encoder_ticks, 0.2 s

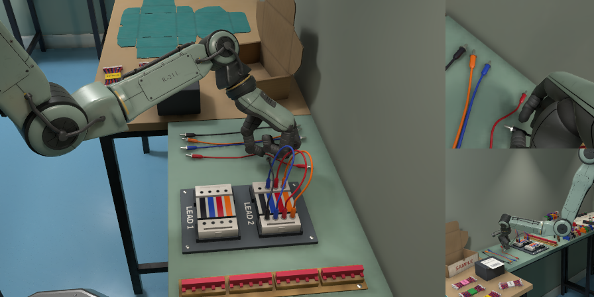R joints -32 13 87 -36 -84 43, 588 175 19, -7 -23 -97, 95 -30 0, 7, tips 22 38 129, 24 75 130, 8 52 90, -13 49 80. Torso joints 676. Base. Camera 416 -525 633, 8 77 -64, 100 -9 1
1688,2198,3037,1637,1094,2541,7,22,38,129,24,75,130,8,52,90,-13,49,80,676,0,0,2048

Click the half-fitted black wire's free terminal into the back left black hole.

1692,2192,3032,1638,1105,2544,7,22,38,129,24,75,131,7,52,90,-13,49,80,676,0,0,2048
